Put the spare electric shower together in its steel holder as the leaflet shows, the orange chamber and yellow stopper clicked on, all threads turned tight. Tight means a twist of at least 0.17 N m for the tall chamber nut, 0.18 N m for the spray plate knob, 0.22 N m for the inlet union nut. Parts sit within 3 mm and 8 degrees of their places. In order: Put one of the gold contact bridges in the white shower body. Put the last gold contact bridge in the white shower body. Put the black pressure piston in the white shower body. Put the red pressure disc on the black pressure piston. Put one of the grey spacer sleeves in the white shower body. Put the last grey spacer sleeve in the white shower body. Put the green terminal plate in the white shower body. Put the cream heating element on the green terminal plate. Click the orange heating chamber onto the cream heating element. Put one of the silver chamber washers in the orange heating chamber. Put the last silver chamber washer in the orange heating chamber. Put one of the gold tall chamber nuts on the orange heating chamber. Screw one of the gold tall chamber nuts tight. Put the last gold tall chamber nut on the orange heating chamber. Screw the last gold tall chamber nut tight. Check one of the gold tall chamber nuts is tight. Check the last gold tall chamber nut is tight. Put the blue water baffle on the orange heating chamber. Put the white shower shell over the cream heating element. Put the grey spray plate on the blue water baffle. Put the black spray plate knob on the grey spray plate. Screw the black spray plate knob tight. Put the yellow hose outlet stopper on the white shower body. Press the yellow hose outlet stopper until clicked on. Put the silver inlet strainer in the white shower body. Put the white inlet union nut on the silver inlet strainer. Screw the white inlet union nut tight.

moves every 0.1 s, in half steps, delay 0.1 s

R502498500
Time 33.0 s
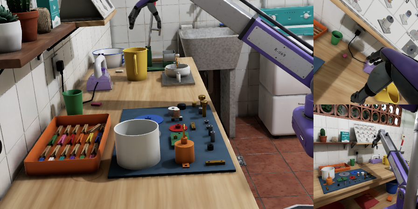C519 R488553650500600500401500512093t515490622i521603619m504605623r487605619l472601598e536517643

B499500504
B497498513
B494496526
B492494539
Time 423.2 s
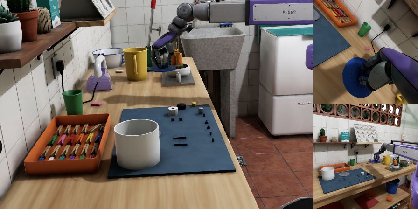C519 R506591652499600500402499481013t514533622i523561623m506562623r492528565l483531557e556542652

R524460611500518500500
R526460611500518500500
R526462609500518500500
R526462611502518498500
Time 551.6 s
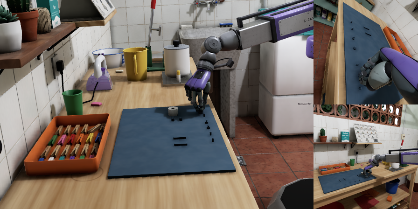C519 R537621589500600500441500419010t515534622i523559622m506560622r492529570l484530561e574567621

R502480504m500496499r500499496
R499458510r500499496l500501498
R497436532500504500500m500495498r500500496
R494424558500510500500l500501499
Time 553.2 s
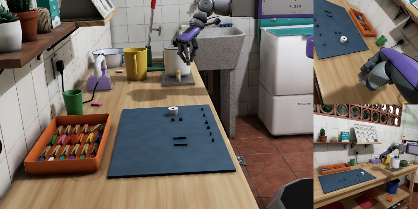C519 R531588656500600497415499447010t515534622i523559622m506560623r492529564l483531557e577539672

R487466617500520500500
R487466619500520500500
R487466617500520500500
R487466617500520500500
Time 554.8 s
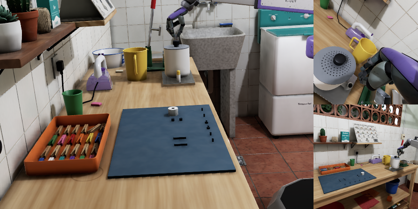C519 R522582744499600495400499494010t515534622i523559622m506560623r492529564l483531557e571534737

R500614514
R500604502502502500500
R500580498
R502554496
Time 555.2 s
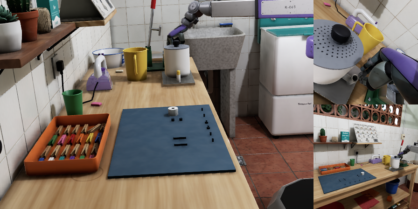C519 R522603747499600495400499496010t515534622i523559622m506560623r492529564l483531557e570552739

R502526498t501510497i499494499m500494498
hold
hold
hold
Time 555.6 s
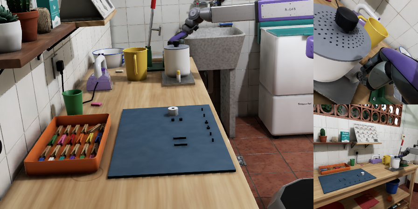C519 R522607747499600496400499496010t515534622i523558622m506559623r492529564l483531557e571555739

hold
hold
R500496496
hold
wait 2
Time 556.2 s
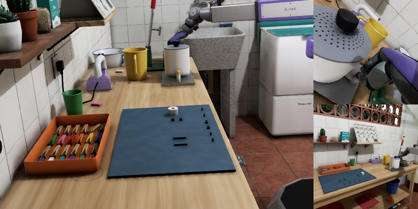C519 R522606746499600496400499496010t515534622i523558622m506559623r492529564l483531557e571555738

R500502498
R500508498500500498500
R500512498
R500512498
R502512498
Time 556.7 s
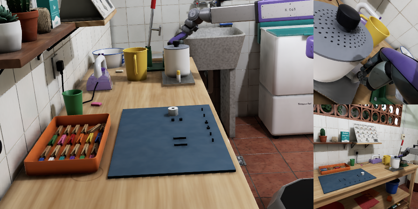C519 R522608746500600496400500496010t515534622i523558622m506559623r492529564l483531557e570556738

R502512498
hold
hold
hold
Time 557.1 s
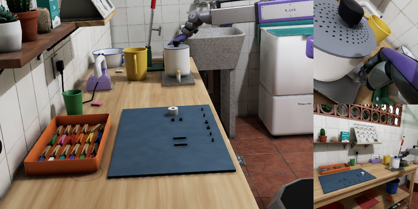C519 R522610746500600496400500496010t515534622i523558622m506559623r492529564l483531557e570558738

Rt501509497i500497499m500496498
Rt500503499i500499500m500499499r500500499
Rt500499500i500501500m500501500r500500501
Rr499500500
Rt500499500i500501500m500501500r500500499
Rt500499500i500501500m500501500r500500499
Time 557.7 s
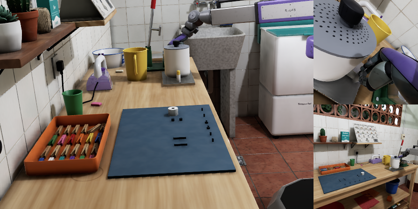C519 R522610746500600496400500496013t514532622i524559622m506561623r492529565l483531557e570558738

Rt500497500i500503501m500503500
Rt500494500i500508501m500506500r500500503l500500503
Rt501496500r499501507l499500505
Ri500505500r499501505l499501510
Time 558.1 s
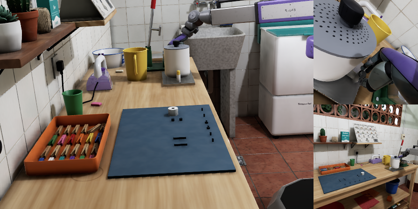C519 R522610746500600496400500496022t514528622i524565623m506565623r493529567l483531558e570558738

Ri500502500r499500503l500501506
Rm500501500r500501503l500501504
Ri500500499r500501503l500501502
Rr500501503l500501502
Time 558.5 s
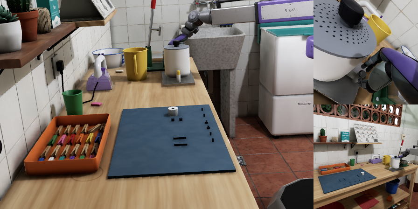C519 R522610746500600496400500496026t515527622i524568624m506568623r492530573l482532565e570558738

Rr500501503l500501502
Rr500501503l500501502
Rr500501503l501500504
hold
hold
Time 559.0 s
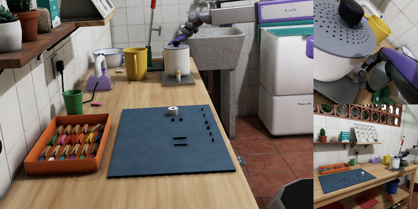C519 R522610746500600496400500496026t515527622i524568623m506568623r492532578l482532570e570558738

R500480498t500496499i500504500m500504500l500500501
R498456498t500493499i500508500m500507500
R498426498t500490500i500510500m500510500
R500404498
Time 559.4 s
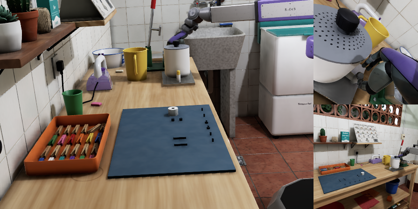C519 R522603746500600496400500496039t515521622i524575623m506575623r492532579l482532571e570552738

R501388494500498500500
R502384484500496500500
R500388464500492498500
R498400443498488496500
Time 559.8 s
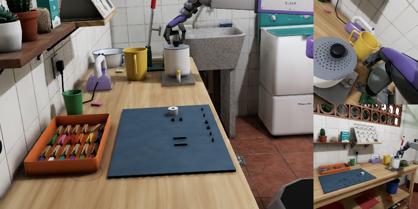C519 R522581743500600496400500494047t515516622i524578623m506579623r492532579l482532571e570533736

R495426417498484496500
R493456397499480494500
R492488385497476494500
R493510383497476494500
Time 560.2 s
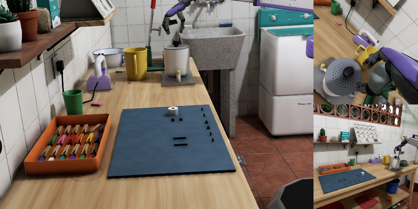C519 R520571724504600496402504481047t515516622i524578623m506579623r492532579l482532571e566524723

R495524383497476494500
R495532383497476494500
R495536383497476494500
R494536387497478494500
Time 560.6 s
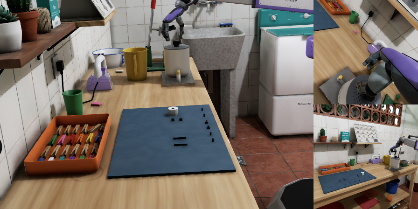C519 R519577701510599496407507465047t515516622i524578623m506579623r492532579l482532571e562528707

R494534387497478494500
R494534385497476494500
R494534385496476496500
R492534385496476496500
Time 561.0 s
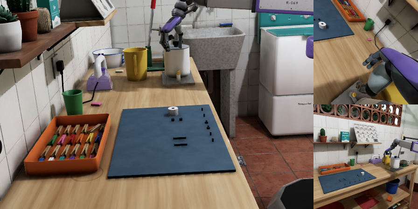C519 R517584679514599496414511450047t515516622i524578623m506579623r492532579l482532571e556534691

R494532387499478494500
R494534387499478494500
R494534387497478494500
R494534387497476494500
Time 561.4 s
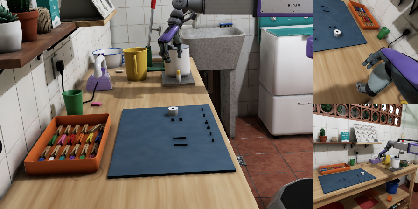C519 R516590659518598498422513439047t515516622i524578623m506579623r492532579l482532571e552538678

R495534383497476494500
R494534385496478496500
R494534387496478496500
R494534387496478496500
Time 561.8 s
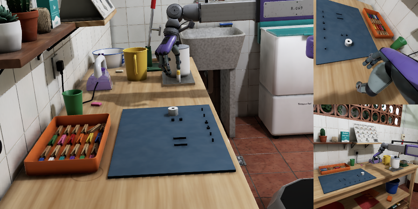C519 R514598634523597500434516426047t515516622i524578623m506579623r492532579l482532571e543546657

R494532385497476494500
R494534385497476494500
R494536387497478494500
R496538391496478496500
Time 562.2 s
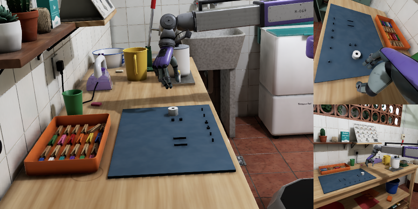C519 R512605614527596502446517417047t515516622i524578623m506579623r492532579l482532571e537550642

R497538397496480496500
R496538407498482496500
R497534433498488498500
R498528460498492498500
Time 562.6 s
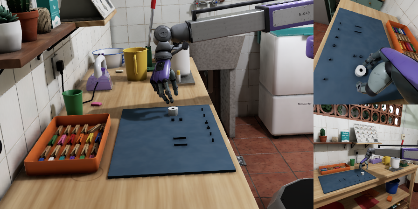C519 R511613593530595505459518410047t515516622i524578623m506579623r492532579l482532571e529559622

R502516484498496500500
hold
hold
hold
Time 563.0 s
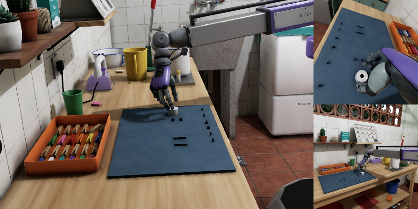C519 R511616590530595505461517410047t515516622i524578623m506579623r492532579l482532571e528561620

hold
hold
hold
R502498504
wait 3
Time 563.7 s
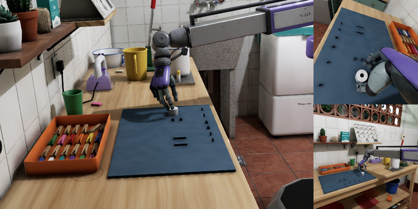C519 R511616591530595505461517410047t515516622i524578623m506579623r492532579l482532571e528561620

R502504500
R500510500
R500514500
R500514502
R502516502
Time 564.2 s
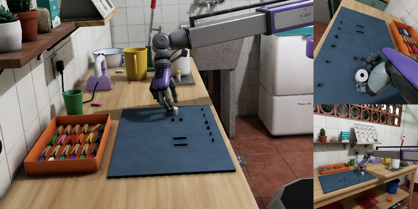C519 R511618591530595505461517410047t515516622i524578623m506579623r492532579l482532571e528564620

R502516502
R502514500
R502512500
R502506500
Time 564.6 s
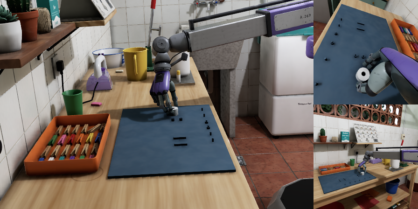C519 R511621591530595505461517410047t515516622i524578623m506579623r492532579l482532571e528567620

hold
hold
R502498502t500505500i500497500m500497500
Rt500506500i500495500m500495500
Rt500506500
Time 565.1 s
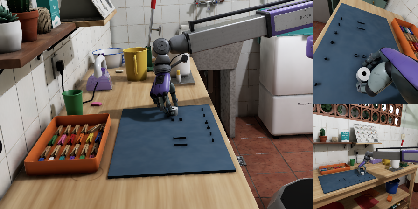C519 R511622591530595505461517410046t515517622i524578623m506578623r492532579l482532571e528567620

Rt500504500i500496500m500495500
Rt500503500i500497500m500495500
Rt500504500i500497500m500495500
Rt500504500m501500500
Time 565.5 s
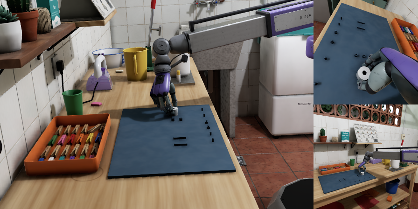C519 R511622591530595505461517410033t515523622i524572623m506572623r492532579l482532571e528567620

Rt500499500i500497501
Ri500499501
Rt500509498i499498500m499494499r500499498l500500499
Rt501518495i499495499m499491498r500499496l501499496
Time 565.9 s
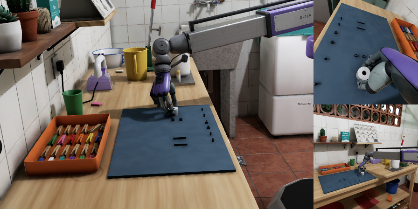C519 R511622591530595505461517410034t515523622i524571624m507572623r492532578l482532570e528567620

Rt501514496i499496498m500493498l502499496
Rt501514496i499494498m500492497r500499496l502499496
Rt501514496i499493498r500499496l501499496
Rm500491497r500499496l501499496
